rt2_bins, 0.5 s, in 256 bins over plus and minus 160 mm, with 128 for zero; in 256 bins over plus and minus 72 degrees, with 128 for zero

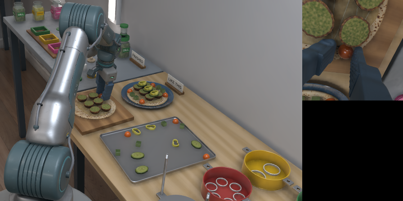R 619 379 41, 5 18 -98, 29 94 19, 27. Base. Camera -392 -594 868, 70 50 -52, 62 -78 9

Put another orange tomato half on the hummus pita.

0 127 128 152 128 128 129 178 128 128 128
